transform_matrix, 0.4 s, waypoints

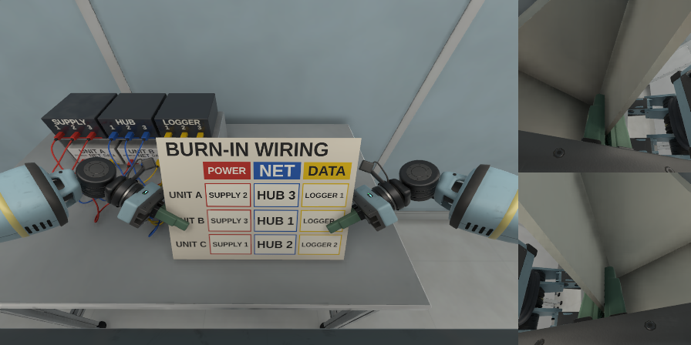R 410 -170 88, -27 84 -47, 86 0 -50, 3. L 415 176 92, -27 -85 -46, -87 0 50, 3. Base. Head 0 48. Camera 164 0 547, 67 0 -74, 0 -100 0
right matrix: 0.425 0.865 -0.267 0.410 0.537 -0.003 0.844 -0.170 0.729 -0.502 -0.466 0.088; gripper: 0.003
left matrix: 0.421 -0.866 -0.271 0.415 -0.534 0.005 -0.845 0.176 0.733 0.500 -0.461 0.092; gripper: 0.003
base: 0.000 0.000 0.000
head: 0.001 0.837

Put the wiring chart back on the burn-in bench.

right matrix: 0.419 0.866 -0.273 0.411 0.540 0.004 0.841 -0.169 0.730 -0.500 -0.466 0.089; gripper: 0.043
left matrix: 0.421 -0.866 -0.271 0.414 -0.535 0.004 -0.845 0.177 0.732 0.501 -0.461 0.092; gripper: 0.043
